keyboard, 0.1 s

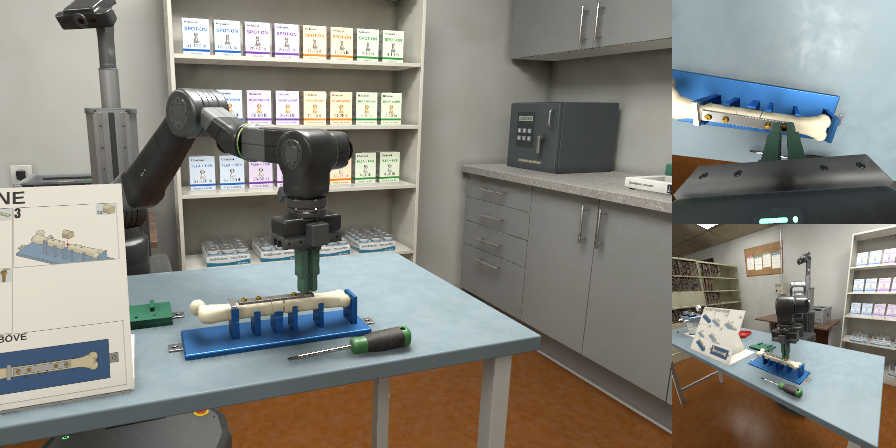R -47 292 852, 1 100 0, 83 -1 56, 8. Base. Camera 1227, 0 21 98, 100 -1 0

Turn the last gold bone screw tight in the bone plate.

> e12 x8
